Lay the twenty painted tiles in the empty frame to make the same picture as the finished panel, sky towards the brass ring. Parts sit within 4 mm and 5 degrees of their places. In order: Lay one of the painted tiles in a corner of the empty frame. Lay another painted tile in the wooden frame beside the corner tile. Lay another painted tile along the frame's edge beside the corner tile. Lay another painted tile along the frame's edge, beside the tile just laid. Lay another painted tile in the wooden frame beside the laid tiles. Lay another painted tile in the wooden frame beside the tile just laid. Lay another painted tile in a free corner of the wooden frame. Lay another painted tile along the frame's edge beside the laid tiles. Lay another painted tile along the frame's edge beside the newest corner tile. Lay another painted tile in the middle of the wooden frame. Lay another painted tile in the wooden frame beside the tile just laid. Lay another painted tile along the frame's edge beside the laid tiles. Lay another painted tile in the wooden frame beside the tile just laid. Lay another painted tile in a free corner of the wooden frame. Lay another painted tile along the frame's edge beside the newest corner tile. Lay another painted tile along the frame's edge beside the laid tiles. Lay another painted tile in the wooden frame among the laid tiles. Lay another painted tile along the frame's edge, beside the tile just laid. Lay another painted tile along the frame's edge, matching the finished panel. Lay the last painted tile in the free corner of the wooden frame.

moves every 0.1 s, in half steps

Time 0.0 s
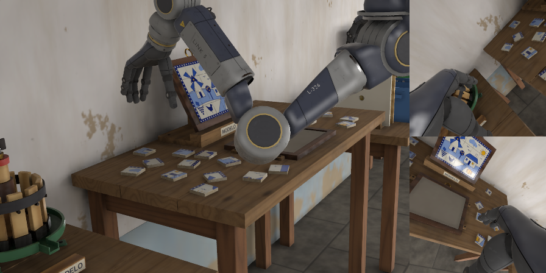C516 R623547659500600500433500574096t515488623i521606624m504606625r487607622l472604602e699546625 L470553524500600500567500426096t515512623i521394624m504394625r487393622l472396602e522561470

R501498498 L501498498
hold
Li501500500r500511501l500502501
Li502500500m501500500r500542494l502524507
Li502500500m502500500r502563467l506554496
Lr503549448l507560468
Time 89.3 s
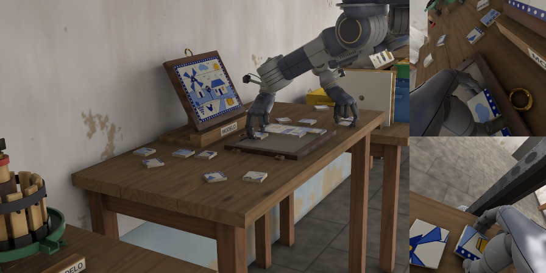C516 R626624723500600499562499422053t515511624i524578625m506578625r490540566l479539559e677549742 L540620689504600506558492581056t516488624i524417625m507418625r490457556l478458551e549561632

Rt501522497i499489498m500490497r500500497l501500497 L506492498518498488500i500494500r500500504l501503503
Rt502530495i499486498m499487497 L512494508511498491500t499504500r500501504l500501504
Rr500500497l501501497 L516496520r500503504l500501503
Rt502531494i499485498m499486497r500500497 L517498525502500499500r500502504l500499504
Rr500500497l500500498 L513500520r500502503
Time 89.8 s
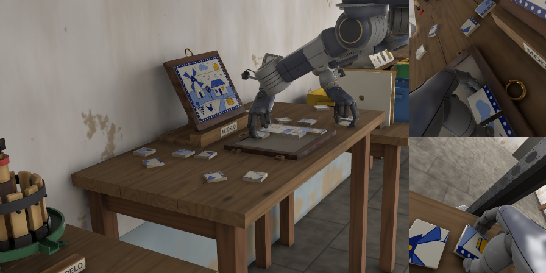C516 R626624723500600500562500422049t515512624i523577625m506576625r490540561l479540555e677549742 L543619693511598516556481580068t515495625i524412625m507412625r490460562l478460556e548561631

R502502499r500500497l500500498 L510500513r500500502
R502486496500504500500 Lr500500502l500500501
R498466491502510503500r500501497l500501498e510482503 L503496500
R491454482507524505500t501529494i499486497m500487496l500501498 L499482496m499501501r500500502
R483452472512540506500 L498468491501502502500i500502501m499502501l501501501e486484496
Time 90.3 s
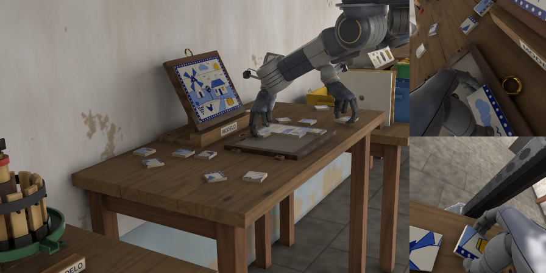C516 R625619721498600502554503416049t515512624i524576625m506576625r491541557l479540552e680547742 L544618695511598515556481581070t515495625i524410625m506410625r490460565l478460558e549561632

R476458463516558508500t501527495i499487498m500488497r499501499l500501499 L498464484497512502500i500503501
R470468455518570506500l500501499 L496466475495526504500i500501500m500501500
R464480452515576503500t502526495i499488498r499502499 L493480462495546504500l500501501
R463490453514576502500m500489497e515512490 L490494452498564504500r500499500
R463496453510576500500e505512493 L490502442498574504500e451502419
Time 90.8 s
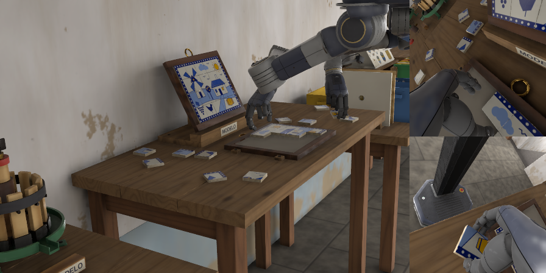C516 R616611711502598519492519402049t515512624i524577625m506577625r490542556l478542551e688548739 L542611687512599509581485557068t515495625i524412625m506412626r490460566l478461560e541559623

R463496453509576498500t502525496 L492500438498580501500e451492409
R462496456506578498500t502524496 L492498438499582496500e455488395
R464498457504578499500i499488498 L492498438499582493500e462486385
R464500457500576500500 L492496438501584492500e471480380
R465500459498576501500e483548485 L490496439498584491500e480474381
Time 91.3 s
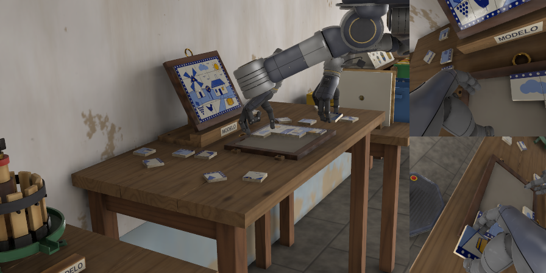C516 R606611699517597516429523433049t515512624i524577625m507577625r490543556l478542551e686554737 L540611670518598497597482482068t515495625i524412625m506412626r490460566l478461560e530556592

R468500459498578504500 L490496439497582492500e490468388
R468500459498578507500 L492496438496582495500e500466393
R466500460497576510500 L494498438498582497500e507464400
R468502459499576511500 L494498438498584497500e512458409
R469504461501576514500 L493498439499584498500e515454422
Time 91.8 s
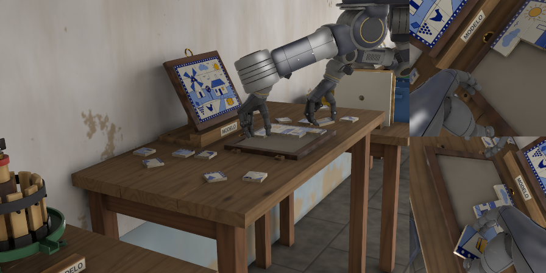C516 R596612687517599500401517498049t515512624i524577625m507577625r490543556l478542551e679573728 L537611652513597480554477419068t515495625i524412625m506412626r490460566l478461560e530546563

R470504462504576518500 L494498438499582498500
R474508464505566516500 L494500438500582500500
R479516471507554515500 L496500440501582502500
R487522480507540512500 L496500440503580500500
R493522488505526509500 L496500440503580500500
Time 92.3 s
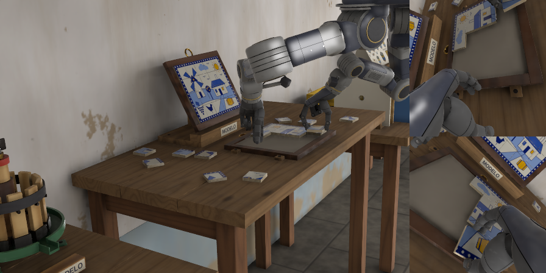C516 R589615678501600499415502553049t515512624i524577625m507577625r490543556l478542551e669590712 L535611635496597478482477404068t515495625i524412625m506412626r490460566l478461560e536538547

R498514494504512505500 L494500438504582499500
L496500437505584496500e515506483
L495502435503584495500e508500488
L493502434503584495500e505502493
L492502435504584492500e498500501
